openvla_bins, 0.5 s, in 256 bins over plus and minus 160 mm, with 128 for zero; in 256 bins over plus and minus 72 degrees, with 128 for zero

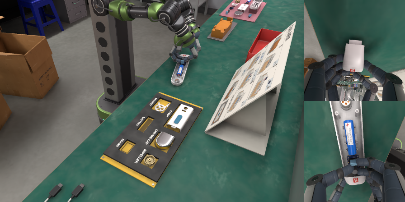R 141 -180 1066, 2 69 73, -95 -21 23, 4, tips 0 -9 127, 12 12 130, -12 11 130. L 157 -209 1095, -18 98 12, 95 20 -24, 40, tips 0 27 143, 12 -29 146, -12 -32 146. Base. Camera 603, 0 -75 -66

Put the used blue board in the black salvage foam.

127 121 121 128 128 128 0 128 123 134 128 131 131 128 131 131 128 126 126 128 128 128 51 128 128 128 128 128 128 128 128 128 128 128 128
